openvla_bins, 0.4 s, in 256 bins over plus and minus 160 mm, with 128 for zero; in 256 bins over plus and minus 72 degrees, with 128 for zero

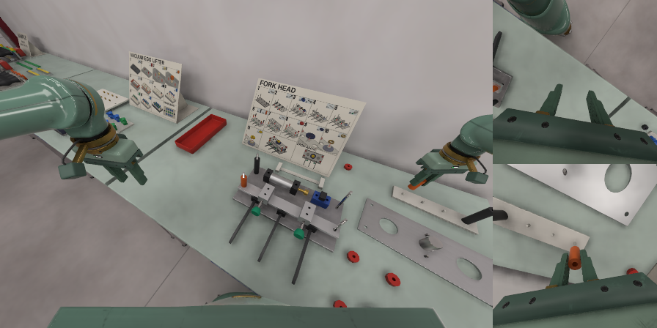R 590 61 560, 0 66 75, -100 0 0, 21. L -300 38 430, -1 66 75, -99 -12 10, 46. Base. Head 0 49. Camera 553, 0 -66 -75

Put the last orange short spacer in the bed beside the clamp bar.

104 132 124 128 128 128 0 128 128 128 128 128 128 108 128 128 128 128 128
